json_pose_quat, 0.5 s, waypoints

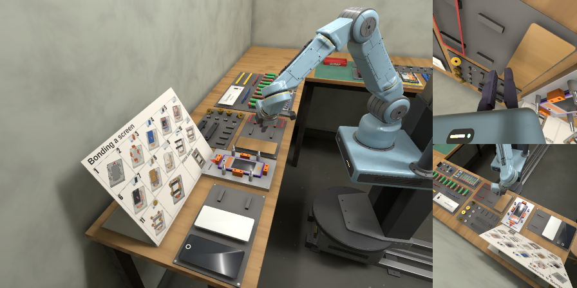R 554 171 73, 14 -34 -93, -37 85 -37, 13. Base. Camera 582 1012 619, 15 -79 -60, -99 -17 -3
{"arm": {"position": [0.554, 0.171, 0.073], "rotation": [0.036, -0.198, 0.962, -0.187], "gripper": 0.013}, "base": [0.000, 0.000, 0.000]}

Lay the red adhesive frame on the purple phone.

{"arm": {"position": [0.567, 0.061, 0.063], "rotation": [0.001, 0.045, 0.998, -0.040]}}
